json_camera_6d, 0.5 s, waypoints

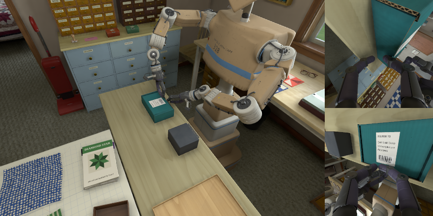R -1 -75 1052, 22 93 29, -39 -19 90, 1, tips 0 -11 144, 0 6 145. L 51 -45 1107, -78 16 61, -63 -28 -73, 18, tips 0 18 146, 0 -17 147. Base. Camera 781, 0 -71 -70
{"right": {"position": [-0.001, -0.075, 1.052], "rotation": [-0.895, 0.309, -0.323, -0.390, -0.187, 0.902], "gripper": 0.001, "thumb": [0.000, -0.011, 0.144], "index": [0.000, 0.006, 0.145]}, "left": {"position": [0.051, -0.045, 1.107], "rotation": [-0.054, 0.947, -0.316, -0.626, -0.279, -0.729], "gripper": 0.018, "thumb": [0.000, 0.018, 0.146], "index": [0.000, -0.017, 0.147]}, "base": [0.000, 0.000, 0.000]}

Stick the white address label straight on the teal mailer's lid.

{"right": {"position": [-0.001, -0.080, 1.049], "rotation": [-0.894, 0.316, -0.319, -0.389, -0.188, 0.902], "gripper": 0.007, "thumb": [0.000, -0.015, 0.146], "index": [0.000, 0.008, 0.146]}, "left": {"position": [0.051, -0.045, 1.107], "rotation": [-0.055, 0.947, -0.317, -0.624, -0.280, -0.729], "gripper": 0.018, "thumb": [0.000, 0.018, 0.146], "index": [0.000, -0.017, 0.147]}, "base": [0.000, 0.000, 0.000]}
